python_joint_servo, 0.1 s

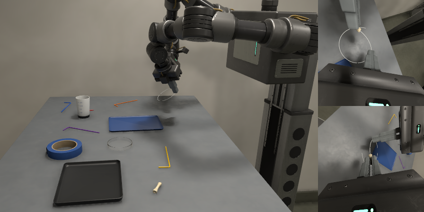R joints 121 -11 147 136 77 -7 -157, 424 -138 1004, 20 66 -73, 62 49 61, 8. L joints 97 2 -103 85 -62 39 -130, 424 -54 981, -48 -27 -83, -72 67 20, 0. Torso joints 749. Base. Camera 791 1143 1317, -23 -92 -31, -97 23 3
right.servo_j([2.117, -0.197, 2.570, 2.382, 1.349, -0.121, -2.737])
right.gripper.move(0.008)
left.servo_j([1.692, 0.036, -1.801, 1.486, -1.078, 0.674, -2.266])
left.gripper.move(0.000)
torso.move(0.749)
base.move(0.000, 0.000, 0.000)

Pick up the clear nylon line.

right.gripper.move(0.000)
left.servo_j([1.666, 0.040, -1.753, 1.491, -1.076, 0.633, -2.136])
